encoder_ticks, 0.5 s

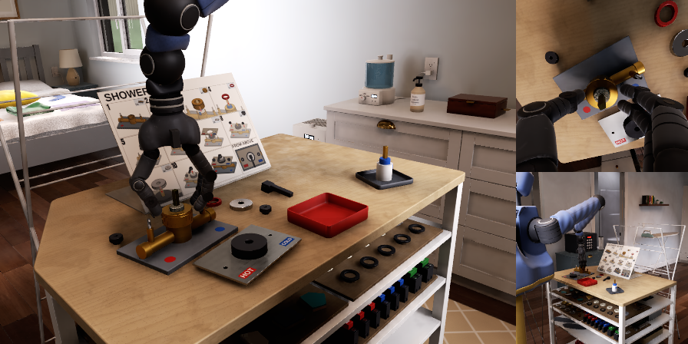R joints 109 1 -129 85 -53 22 -60, 785 110 86, 1 0 -100, -57 -82 0, 58, tips 0 -41 176, 15 40 178, -15 40 178. Torso joints 742. Camera 233 694 420, 50 -80 -33, -85 -52 -4
3286,2059,585,3021,1444,2299,1368,58,0,-41,176,15,40,178,-15,40,178,742

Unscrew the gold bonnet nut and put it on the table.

3223,2096,693,3000,1326,2239,1989,59,0,-41,177,15,40,178,-15,40,178,742
